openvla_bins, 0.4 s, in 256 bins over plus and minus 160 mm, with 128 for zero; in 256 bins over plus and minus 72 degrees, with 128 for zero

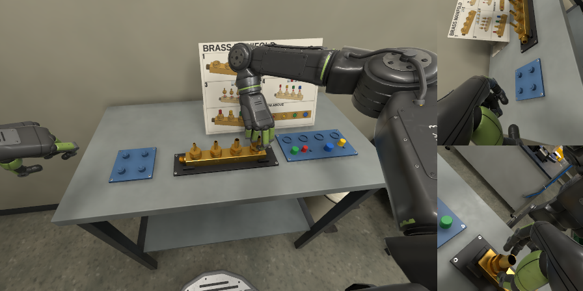R 115 -18 534, 0 67 74, 35 69 -63, 33, tips 15 22 124, 24 71 125, 6 71 125, -10 40 66, -22 39 60. L -368 40 405, -23 41 88, -80 44 -41, 22, tips 17 -21 106, 17 -73 107, 6 -43 74, -10 -40 66, -21 -39 60. Base. Head -7 47. Camera 1347, 0 -68 -74

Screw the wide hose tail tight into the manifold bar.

128 128 128 128 128 128 48 128 132 128 128 123 128 128 123 128 128 128 128 128 128 128 128 128 128 128 128 128 58 128 128 128 128 128 128 128 128 128 128 128 128 128 128 128 128 128 128 128 128
